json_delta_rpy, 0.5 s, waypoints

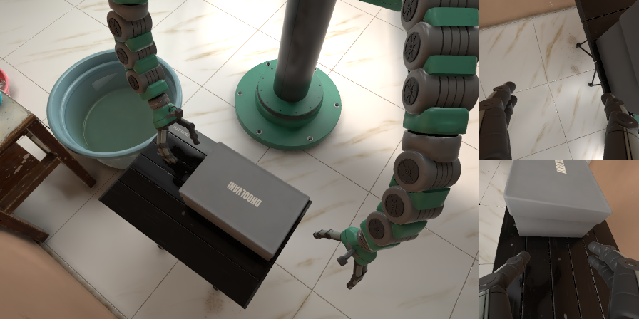R 664 -173 526, 40 61 -69, 92 -26 31, 90, tips 0 -54 146, 12 53 147, -12 53 147. L 793 351 529, 21 -20 -96, -54 -84 6, 126, tips 0 75 145, 12 -74 147, -12 -74 147. Camera 1048 170 1459, -41 -16 -90, -40 92 1

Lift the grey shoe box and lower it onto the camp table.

{"right": {"position": {"x": 29.1, "y": 44.3, "z": -45.3}, "thumb": {"thumb_x": 0.0, "thumb_y": 0.6, "thumb_z": -0.3}, "index": {"index_x": 0.0, "index_y": 0.4, "index_z": 0.0}, "middle": {"middle_x": 0.0, "middle_y": 0.4, "middle_z": 0.0}}, "left": {"position": {"x": 12.1, "y": -49.9, "z": -44.7}, "rotation": {"roll": -0.1, "pitch": 0.2, "yaw": -0.4}}}
